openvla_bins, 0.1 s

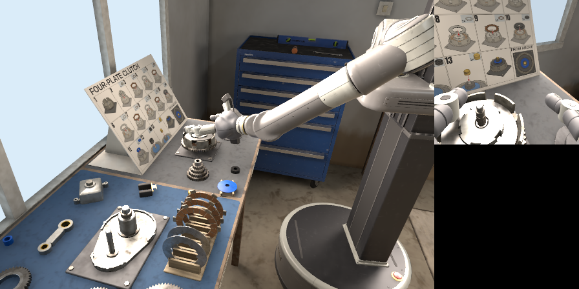R -51 -75 1073, -73 -8 68, 66 -36 66, 107, tips 0 -66 176, 30 123 158, 0 64 178, -30 124 158. Camera 570, 4 -86 -51

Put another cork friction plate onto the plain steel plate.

128 127 127 128 128 128 181 128 128 128 128 128 128 128 128 128 128 128 128
